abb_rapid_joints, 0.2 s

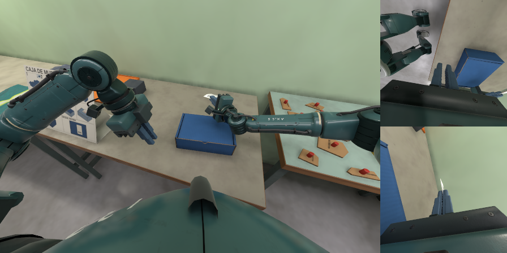R joints 83 34 -110 99 -22 -47 -147, 628 -65 156, 92 36 -13, 18 -9 98, 0. L joints 65 50 -50 129 96 -99 -24, 340 139 197, -1 -30 -95, 99 -15 4, 10. Torso joints 368. Base. Head 4 46. Camera 110 6 497, 69 5 -72, 7 -100 0
T_ROB_R: MoveAbsJ [82.9,34.2,-110.3,99.0,-21.6,-47.1,-147.3], vmax, fine, tool0;
T_ROB_R: g_MoveTo 0.2;
T_ROB_L: MoveAbsJ [65.2,49.7,-50.1,129.0,95.6,-98.9,-23.8], vmax, fine, tool0;
T_ROB_L: g_MoveTo 9.5;
Set_torso [368.1];
Set_base [0.0,0.0,0.0];
Set_head [4.0,46.1];

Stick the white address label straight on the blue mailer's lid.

T_ROB_R: MoveAbsJ [82.7,38.4,-111.0,104.5,-26.0,-44.3,-146.4], vmax, fine, tool0;
T_ROB_R: g_MoveTo 0.1;
T_ROB_L: MoveAbsJ [71.7,41.5,-57.0,118.9,91.9,-101.5,-39.5], vmax, fine, tool0;
T_ROB_L: g_MoveTo 9.8;
Set_base [0.0,-0.2,0.0];
